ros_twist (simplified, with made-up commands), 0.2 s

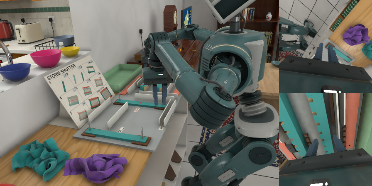R 550 -476 82, 0 0 -100, 100 4 0, 50. L 256 330 254, 0 0 -100, 91 41 0, 18. Base. Camera 44 1078 616, 33 -86 -39, -94 -34 -5

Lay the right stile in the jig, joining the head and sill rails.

right_twist: {linear: {x: 0.000, y: 0.000, z: -0.035}, angular: {x: 0.00, y: 0.00, z: 0.00}}
right_gripper: {position: 0.050}
left_twist: {linear: {x: 0.000, y: 0.000, z: 0.000}, angular: {x: 0.00, y: 0.00, z: 0.00}}
left_gripper: {position: 0.018}
cmd_vel: {linear: {x: 0.000, y: 0.000}, angular: {z: 0.00}}
